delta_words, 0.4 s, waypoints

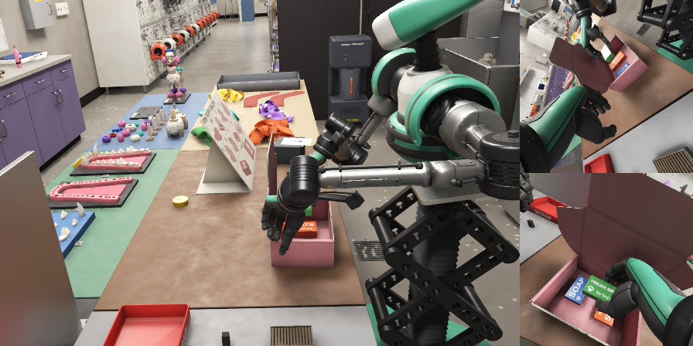R 86 553 1058, -1 95 -30, -100 0 2, 35, tips 16 21 124, 21 71 125, 4 70 125, -13 70 121, -28 68 109. L 21 507 793, -28 96 1, -2 1 -100, 32, tips 15 -24 124, 21 -71 125, 4 -70 125, -12 -71 121, -27 -73 109. Base. Camera 1476, -2 40 92, 100 5 0

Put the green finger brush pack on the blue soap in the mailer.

R left 10 near 48 cw 3 close 15t499515497i500491498m500496499r500498499l500500500 L right 0 tipaway 0 close 1t500500500i500500500m500501500l500500500 B500500500
